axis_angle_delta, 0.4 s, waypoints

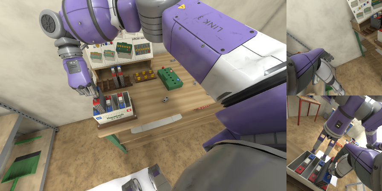R 426 28 1062, 0 0 -100, -99 15 0, 6, tips 18 31 124, 18 60 126, 7 45 62, -10 43 55. L 331 398 1095, 0 0 -100, -100 0 0, 96, tips 15 12 123, 21 -106 124, 4 -106 125, -13 -107 122. Base. Head -27 53. Camera 122 -34 1370, 53 -28 -80, -46 -89 0

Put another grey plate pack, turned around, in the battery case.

right position: 0.1 -0.2 -6.8; rotation: -0.19 -0.98 0.10 0.1; gripper: 0.0; thumb: 0.1 2.1 -0.8; index: 0.1 -2.1 -0.9; middle: 0.0 0.0 0.0; ring: 0.0 0.0 0.0
left position: 0.0 0.0 0.1; rotation: 0.43 -0.90 0.05 0.1
head: 0.1 -0.1
